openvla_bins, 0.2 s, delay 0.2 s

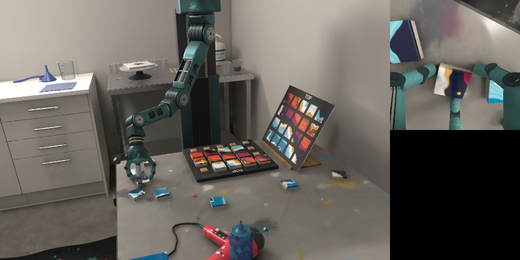R -227 208 1370, 6 93 37, -10 -37 93, 70, tips 0 -44 153, 38 22 152, -38 22 152. Base. Camera 705, -6 -93 -37

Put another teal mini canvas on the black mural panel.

128 127 128 128 128 128 105 128 130 128 126 127 128 130 127 128 128 128 128
